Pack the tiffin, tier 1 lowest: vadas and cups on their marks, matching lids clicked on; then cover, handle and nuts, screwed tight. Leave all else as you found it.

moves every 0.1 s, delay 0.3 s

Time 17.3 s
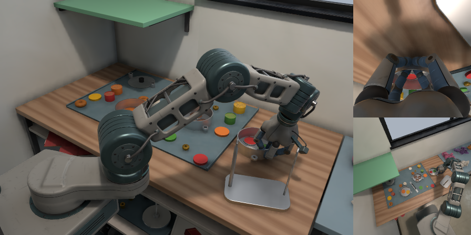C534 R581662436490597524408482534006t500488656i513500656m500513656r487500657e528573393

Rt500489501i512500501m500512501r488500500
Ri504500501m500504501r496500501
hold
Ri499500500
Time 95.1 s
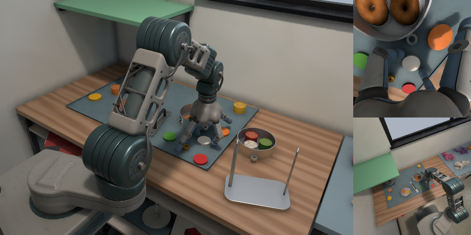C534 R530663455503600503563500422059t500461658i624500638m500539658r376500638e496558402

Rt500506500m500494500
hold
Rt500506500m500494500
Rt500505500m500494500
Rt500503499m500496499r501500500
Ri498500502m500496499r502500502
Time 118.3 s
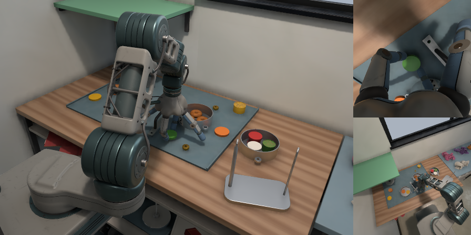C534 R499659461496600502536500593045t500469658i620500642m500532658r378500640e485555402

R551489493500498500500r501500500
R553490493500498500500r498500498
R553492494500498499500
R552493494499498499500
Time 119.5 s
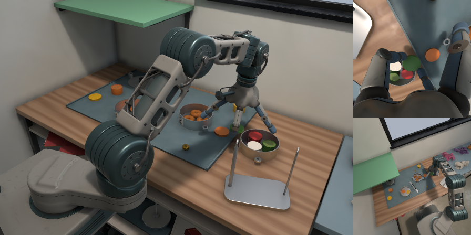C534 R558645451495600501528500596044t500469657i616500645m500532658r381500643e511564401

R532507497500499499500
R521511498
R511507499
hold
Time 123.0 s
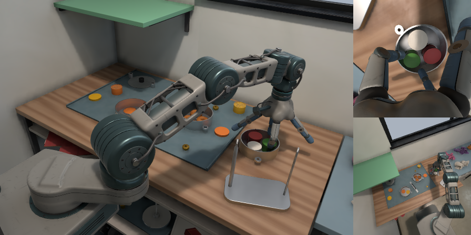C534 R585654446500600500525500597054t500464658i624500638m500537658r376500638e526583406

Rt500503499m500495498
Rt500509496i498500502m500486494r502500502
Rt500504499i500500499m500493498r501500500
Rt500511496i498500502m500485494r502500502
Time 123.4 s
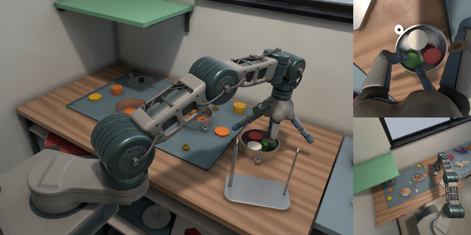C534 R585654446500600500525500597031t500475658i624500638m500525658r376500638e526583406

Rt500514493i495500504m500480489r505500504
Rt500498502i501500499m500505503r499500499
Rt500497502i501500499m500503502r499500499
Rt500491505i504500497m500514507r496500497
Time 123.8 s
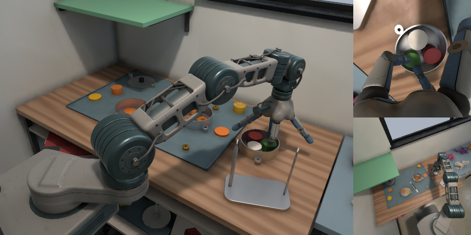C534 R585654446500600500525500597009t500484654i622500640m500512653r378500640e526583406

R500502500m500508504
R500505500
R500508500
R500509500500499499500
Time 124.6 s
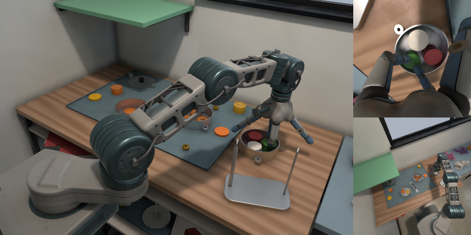C534 R585656446501600500524499597021t500480657i624500638m500519657r376500638e526583406

Rt500508497i495500504m500487494r505500504
Rt500511495i493500506m500482491r507500506
R501507502500500501500t500510495i493500505m500484491r507500505
R500497502t500502499i493500505m500492496r507500505
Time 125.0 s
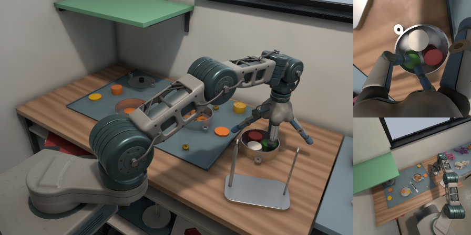C534 R585656446501600500524499597019t500480656i623500639m500518656r377500639e526583406

R500492501t500498503i493500505m500500501r507500505
R500489500t500489506i509500493m500515507r493500495
R500493500m500515507r492500494
Ri509500493r490500492
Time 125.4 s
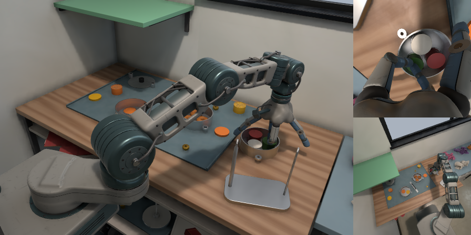C534 R585657446500600500524500597000t500490651i615500645m500506650r385500645e526583407

Rm500505502
Rt500499501i501500499
R500498500
R500490500
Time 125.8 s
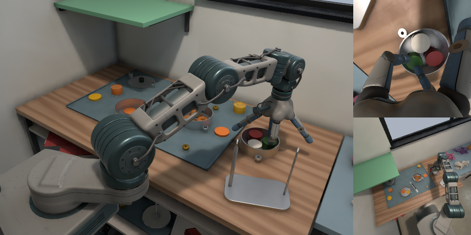C534 R585654446500600500524500597021t500480657i623500639m500520657r378500640e525582406

R500483500
R500487500
R500495500
hold
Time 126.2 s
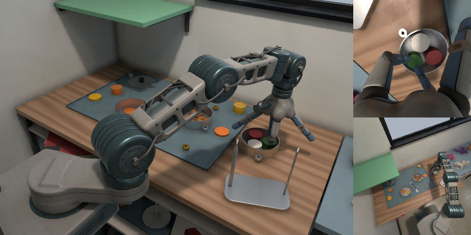C534 R585652446500600500525500597023t500479658i624500638m500520657r376500638e525582406

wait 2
Rt500490504i496500504m500511504r505500504
Rt500467507i486500511m500534508r514500511
Rt500448504i477500516m500557504r524500516
Rt500445497i475500515m500560497r525500515
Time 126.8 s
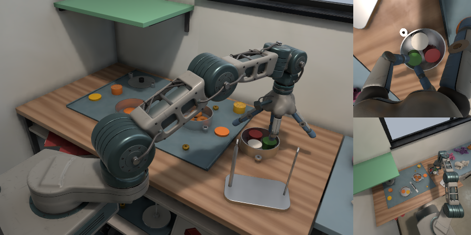C534 R585649446500600500524500597023t500479658i624500638m500521657r376500638e525580407

Rt500461493i482500510m500543493r518500510
Rt500479494
Rr504500502
hold
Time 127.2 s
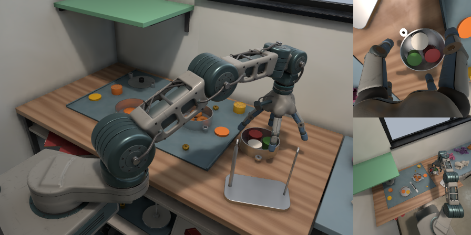C534 R585649446500600500524500597125t500427664i604500653m500571664r397500653e525580407

R499500500500501500500t500504500i494500500m500496499r506500500
R498500501500506500500
R496499502500511500500t500504500
R494499504500517500500t500504500i496500500m500496500r504500500e497499500
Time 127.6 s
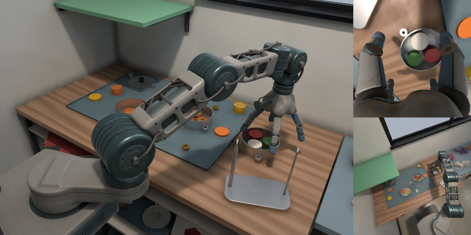C534 R585649446500600500525500597160t500407658i594500658m500593658r406500658e525580407

R493499504500522500500i496500500m500496500r504500500e496498499
R492499504500525500500t500504501i493500502m500492502r508500502e496496500
R491500505500527500500t500501500i498500500m500499500r501500500
R491502506500527500500t500507501i489500502m500489502r512500502
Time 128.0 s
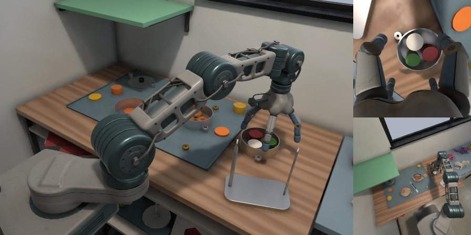C534 R584649447500600500539500592156t500413658i588500658m500588658r412500658e524580407

R491504505500525500500t500500499i501500499m500502499r498500499
R493506504500520500500t500506501i491500502m500490502r510500502
R495507503500515500500t500496499i506500498m500505498r494500498
R497505501500509500500t500497499i505500498
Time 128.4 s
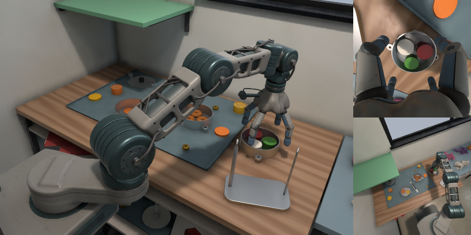C534 R580650450500600500575500567142t500419659i580500659m500580659r421500659e522577407

Rm500507498r493500498
hold
hold
R500510501
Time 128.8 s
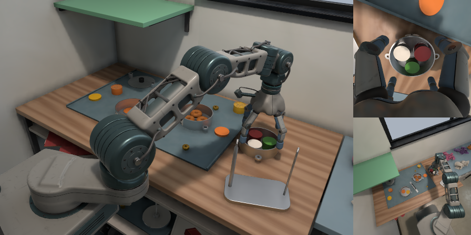C534 R578652451500600500586500551146t500417658i582500658m500581658r419500658e521576408

R499520501
R499523500500500501500
R500519500
R500511499
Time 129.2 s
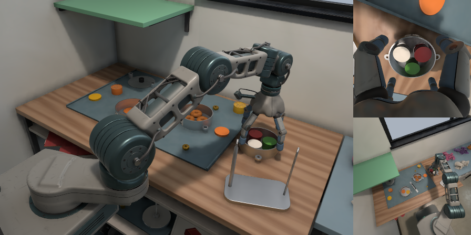C534 R578655451500600500586500551150t500416658i584500657m500584658r416500657e521577408

hold
R500500500
hold
Rt500506500i494500500m500494500r506500500
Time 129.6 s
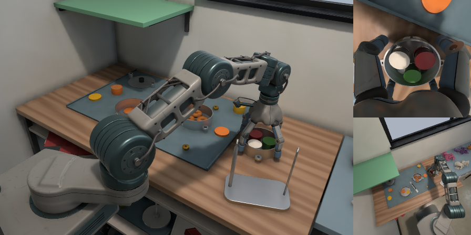C534 R578661451500600500586500551150t500416658i584500657m500584658r416500657e522580408

Rt500512500i488500500m500488500r512500500
Rt500512500i488500500m500489500r512500500
Rt500503500i499500500m500499500r501500500
Rt500505501i490500501m500491501r509500501
Rt500514501i478500501m500478501r522500501
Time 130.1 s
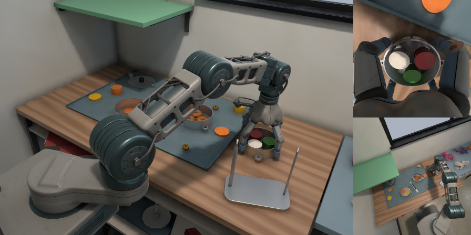C534 R578661451500600500586500551133t500424658i577500657m500577658r423500658e522580408

Rt500523500i465500499m500465499r535500499
Rt500523499i466500498m500465498r535500498
hold
hold
R500498500t500521500
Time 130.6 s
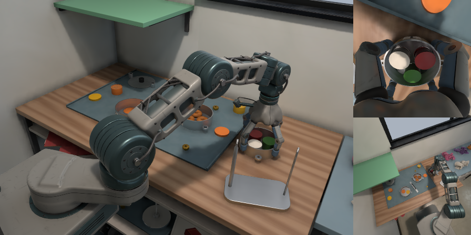C534 R578661451500600500586500551125t500429658i571500658m500572658r428500658e522580408

R500490499500499500500
R499479497500497500500e497493495
R497467490500490500500e495487489
R496459480500482500500e492480481
R494456472500475500500e489476474
R492458467500470500500
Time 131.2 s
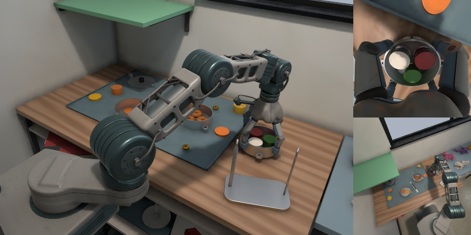C534 R578658450500600500585500553125t500429658i571500658m500572658r428500658e522578407

R491460465500467500500
R491461464500467500500
R492461464499467500500
R492461464499467501500
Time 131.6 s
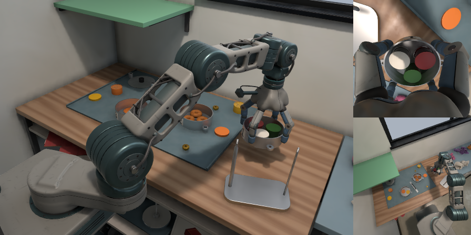C534 R575640440500600500562500578125t500429658i571500658m500572658r428500658e517569397

R492462465499467501500
R492463463499467500500
R491465462499468500500
R491469461500469500500e483479482
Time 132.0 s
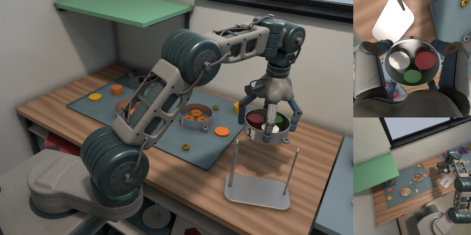C534 R571626426501600500523500597125t500429658i571500658m500572658r428500658e510559385

R493478462500471500500e484484482
R494489465500476501500e487489482
R495500474499483501500e491494484
R497507484500489500500e495498487
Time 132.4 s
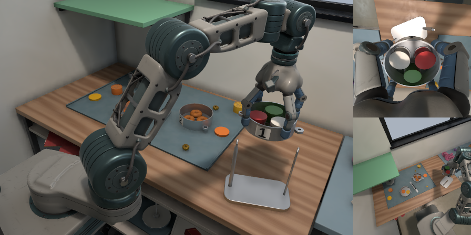C534 R567611411501600500475500597125t500429658i571500658m500572658r428500658e502551376

R498506493500495500500
hold
hold
R500506500500501500500
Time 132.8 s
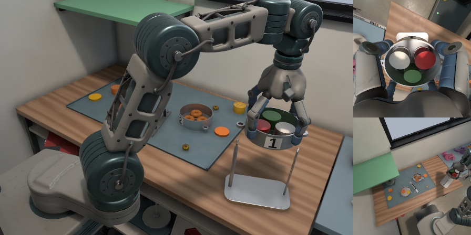C534 R564608397500600500444500583125t500429658i571500658m500572658r428500658e498548369

R500513500500502500500
R500517500
R499516501
R499514500
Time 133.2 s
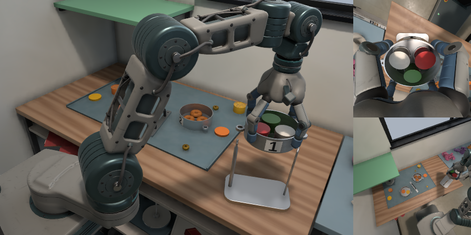C534 R564609397500600500443500582125t500429658i571500658m500572658r428500658e498548368

R500511499
R500506499
hold
hold
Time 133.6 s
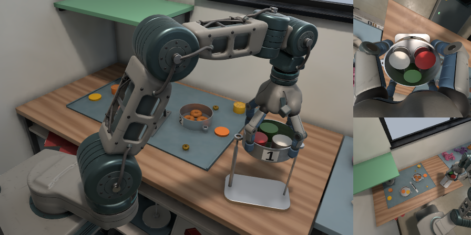C534 R564618397500600500445500583125t500429658i571500658m500572658r428500658e498549368

R499512500
R500525500
R500535500
R500540500
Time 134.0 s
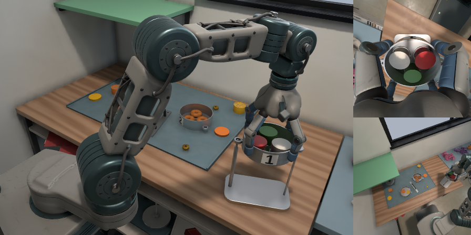C534 R564619396500600500445500583125t500429658i571500658m500572658r428500658e498549368

R499542500
R500542500
R500541500
R499539500e512513503
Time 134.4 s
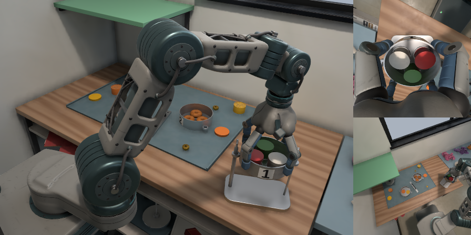C534 R564634396500600500445500583125t500429658i571500658m500572658r428500658e500551368

R499531500
R499522499
R500511500
hold
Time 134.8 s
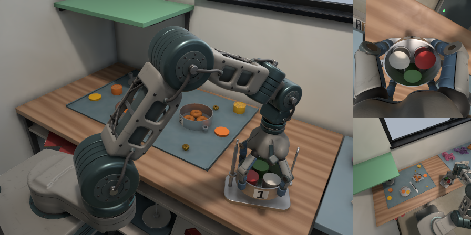C534 R564652397500600500445500583125t500429658i571500658m500572658r428500658e505555370

hold
R500501500t500516501i475500500m499474500r526500500
Rt500505501i491500501m500491501r509500501
Rt500499500i501500500m500501500r499500500
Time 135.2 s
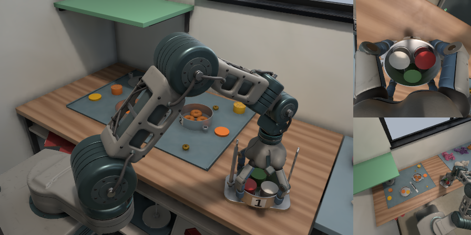C534 R564658396500600500445500583125t500429658i571500658m500572658r428500658e507557370

Rt500497500i503500500m500503500r497500500
Rt500495500i505500500m500505500r495500500
Rt500492500i508500500m500508500r492500500
Rt500494500i506500500m500505500r495500500
hold
R500498500m500500499
R500489500
